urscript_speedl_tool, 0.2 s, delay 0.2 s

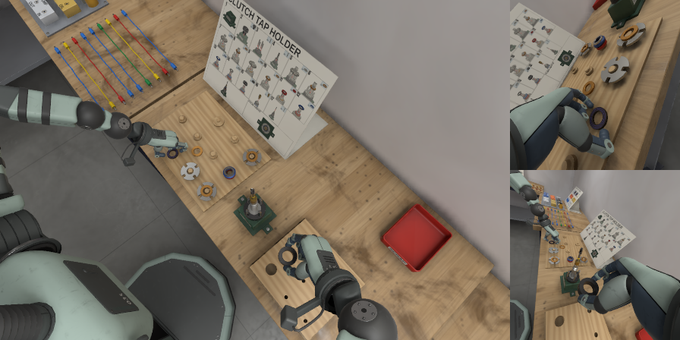R 49 578 61, -44 90 4, 9 0 100, 17, tips 15 19 104, 13 60 105, 5 38 53, -8 37 47. L -280 841 400, 0 100 -7, -97 -2 -26, 29, tips 13 -10 91, 14 -67 91, 6 -37 56, -8 -34 50. Base. Camera 847, -3 93 38, 100 3 0

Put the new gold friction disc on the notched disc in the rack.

speedl(in_tool([0.000, 0.000, 0.000, 0.00, 0.00, 0.00]), a=5) # right
rq_move(250) # right
set_thumb([0.000, 0.000, 0.000]) # right
set_index([0.000, 0.000, 0.000]) # right
set_middle([0.000, 0.000, 0.000]) # right
set_ring([0.000, 0.000, 0.000]) # right
speedl(in_tool([0.000, -0.005, -0.022, 0.00, 0.00, 0.00]), a=5) # left
rq_move(162) # left
set_thumb([0.000, 0.000, 0.000]) # left
set_index([0.000, 0.000, 0.000]) # left
set_middle([0.000, -0.001, 0.006]) # left
set_ring([0.000, 0.002, 0.005]) # left
set_base([0.000, 0.000, 0.00])
